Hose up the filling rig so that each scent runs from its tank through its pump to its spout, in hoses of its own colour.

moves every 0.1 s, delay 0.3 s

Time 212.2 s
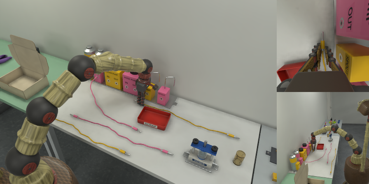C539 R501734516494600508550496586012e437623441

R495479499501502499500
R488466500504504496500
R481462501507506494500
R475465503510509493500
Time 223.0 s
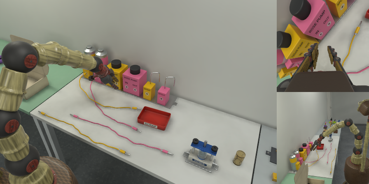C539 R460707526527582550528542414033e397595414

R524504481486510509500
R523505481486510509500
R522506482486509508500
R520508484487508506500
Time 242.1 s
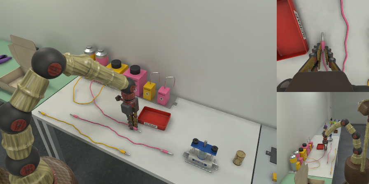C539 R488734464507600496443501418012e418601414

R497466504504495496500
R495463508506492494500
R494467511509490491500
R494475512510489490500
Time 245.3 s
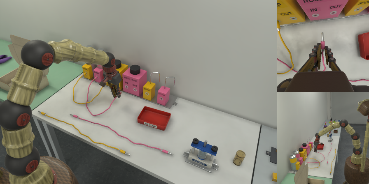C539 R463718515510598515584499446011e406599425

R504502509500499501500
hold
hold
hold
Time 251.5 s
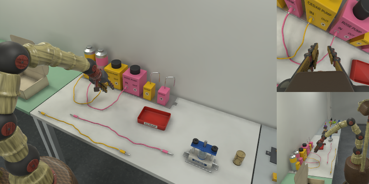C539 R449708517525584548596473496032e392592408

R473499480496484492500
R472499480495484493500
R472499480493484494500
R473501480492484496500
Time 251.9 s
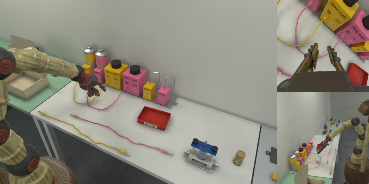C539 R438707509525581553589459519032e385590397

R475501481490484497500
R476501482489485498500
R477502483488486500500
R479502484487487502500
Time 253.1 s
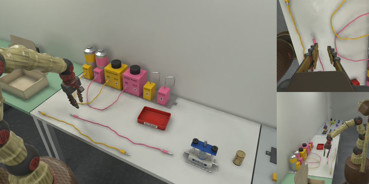C539 R408712489500598518555485582032e381588391

R496508495
R499502498
hold
hold
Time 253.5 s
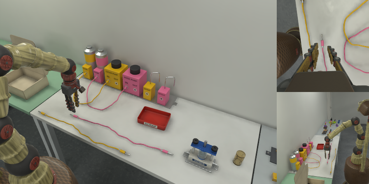C539 R404717486493600504546500589032e383589399

R503508498
R506518497
R506525497
R505526497
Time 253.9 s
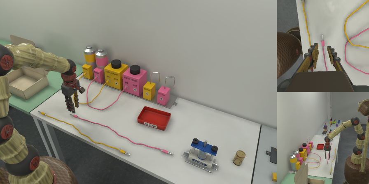C539 R404717486493600504546499589032e383589399

R502523497
R501519498
R500514499
R500510499
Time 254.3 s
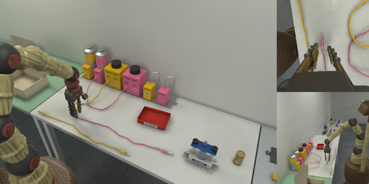C539 R406729485492600504546500589032e386591405

Re503498512
R501503499500500500467
R501503499
hold
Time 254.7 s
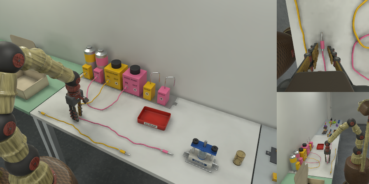C539 R406734485493600504546500589032e387593409

hold
hold
hold
R502503501502500500500
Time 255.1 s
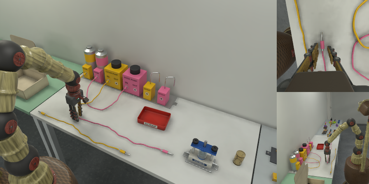C539 R406734485493600503546501589032e388592410

R501502501
hold
hold
hold
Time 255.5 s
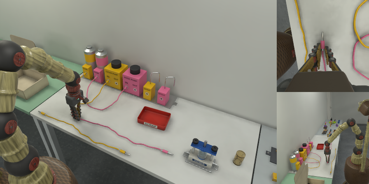C539 R406734484492600503547501588013e388592411

hold
hold
hold
R500491500
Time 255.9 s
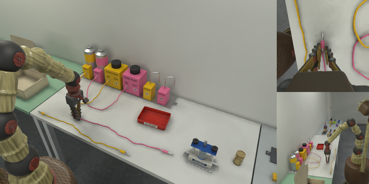C539 R406734485493600503547501588012e388592411

R501478500
R502464499502501499500
R503455499503503498500
R507450501505505497500
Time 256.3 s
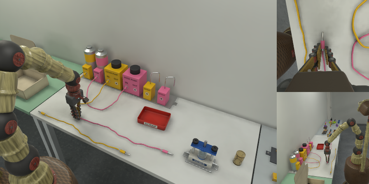C539 R406732485492600504546500589012e387592410

R511449503508506496500
R514454504511509495500
R516462505512511494500
R517472506513511494500
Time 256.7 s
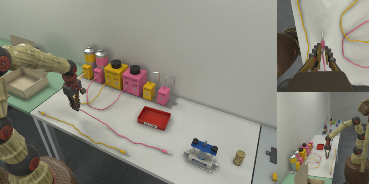C539 R408713486497599511551492586012e383588396

R517480506514511494500
R518484505515511495500
R519485505514511496500
R521486506514513497500
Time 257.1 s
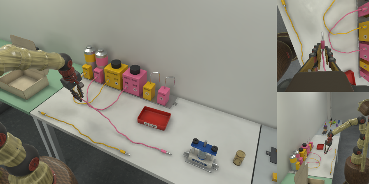C539 R415699488508595529562473574012e378586381

R523488507513514499500
R525489507512514500500
R527490508511515501500
R527492508510515503500
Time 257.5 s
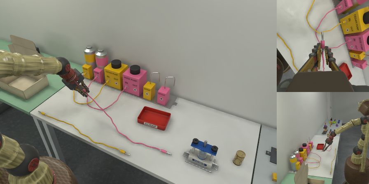C539 R422693491518588544571457557012e374587373

R529494508509516505500
R530496508507517506500
R530498509505516507500
R530501509504516508500
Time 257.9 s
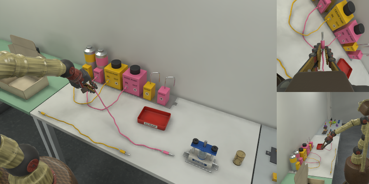C539 R435690495527580554583452529012e374587374

R530504508503516509500
R528508507501516510500
R527511507499515510500
R526514506497514511500
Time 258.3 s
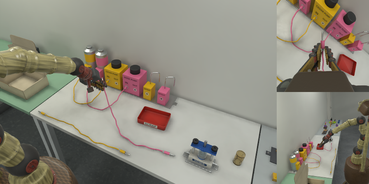C539 R448690500531580552592462504012e378587382

R523517506495514511500
R521520505493513511500
R519523505492512511500
R518524505492511511500
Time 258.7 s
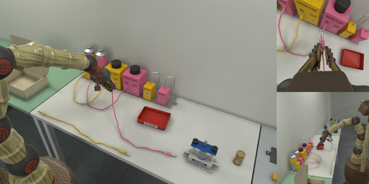C539 R459696503527586543596477484012e387588395

R518525505491511511500
R518525506490511511500
R519526509490510510500
R519525512491509508500
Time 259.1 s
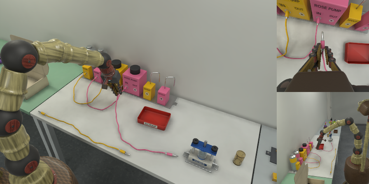C539 R468707506518594528595491469012e398592410

R518521515493508507500
R515515515495505504500
R511508513498502501500
R505502508500501500500
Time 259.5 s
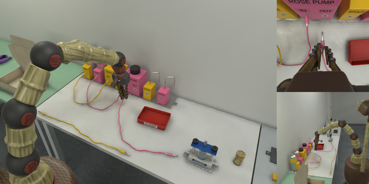C539 R476719511507599511590499456012e412601426

hold
hold
hold
R502499503500499500500
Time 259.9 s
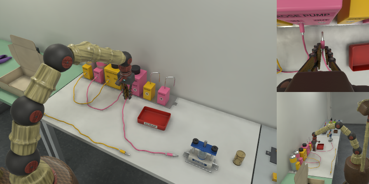C539 R480722516504600507588500453012e419608435

R504500506499498501500
R504500508
R504499508
R504497508
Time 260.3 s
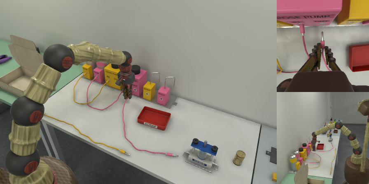C539 R481722517504600507588500453012e419608435

R504498507
R505498507
R505498507
R505498508
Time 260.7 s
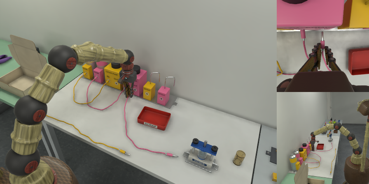C539 R483723521503600507589500454012e421611438

R504497509
R505497509
R506496512
R507496513
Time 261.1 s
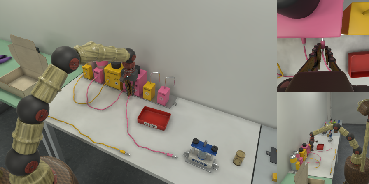C539 R485722524503600506589500454012e423613441

R508495514
R510495517503500498500
R511495519
R509496515
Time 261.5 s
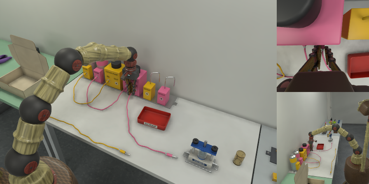C539 R486722526502600504589500454012e425617444

R507496511
R507498511
R506499511
R506498511
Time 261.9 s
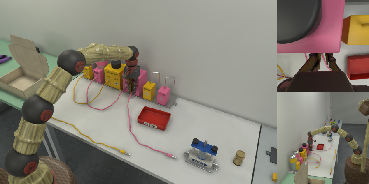C539 R487722529501600503589500454012e427620447

R506496510
hold
hold
R504497507
R502497503
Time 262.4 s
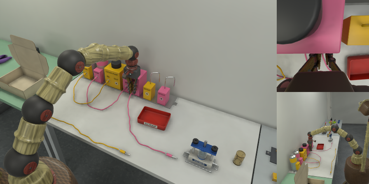C539 R487723529501600503589500454011e427620447

R500498500
R499498497503500498521
R498498497
hold
